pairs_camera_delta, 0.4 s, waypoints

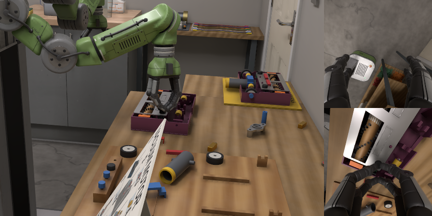R 7 -4 1311, 1 97 23, 94 -8 34, 4, tips 17 -7 146, 18 12 146, -18 4 145, -18 -4 145. L -287 -260 1928, -4 94 35, 96 -7 29, 126, tips 18 74 147, 18 -74 147, -18 -74 147, -18 74 147. Base. Camera 524, 4 -94 -35

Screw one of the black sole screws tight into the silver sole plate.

R: position x=+2 y=-2 z=-2 rotation rx=-0.5 ry=+0.4 rz=+0.1 grip=-4 thumb thumb_x=+1 thumb_y=+5 thumb_z=-5 index index_x=+0 index_y=-14 index_z=-8 middle middle_x=+0 middle_y=-7 middle_z=-6 ring ring_x=+0 ring_y=+7 ring_z=-6 | L: position x=+1 y=+1 z=+0 rotation rx=-0.1 ry=+0.0 rz=+0.1 | base forward=+0 left=+0 turn_left=+0.0
